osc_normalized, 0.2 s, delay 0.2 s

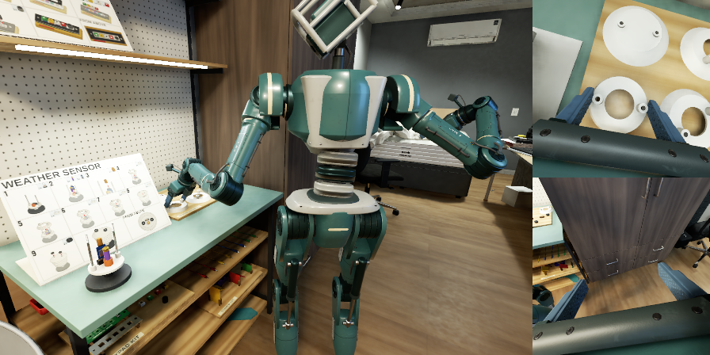R 265 -489 342, 70 48 -53, 66 -72 22, 110. L 225 599 44, 30 47 -83, 84 -55 -1, 83. Base. Camera -868 270 504, 95 -5 -31, -5 -100 1

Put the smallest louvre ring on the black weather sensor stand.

[0.000, 0.000, 0.000, 0.000, 0.000, 0.000, -1.00, -0.018, -0.031, 0.108, -0.019, 0.011, 0.007, -0.32, 0.000, 0.000, 0.000]
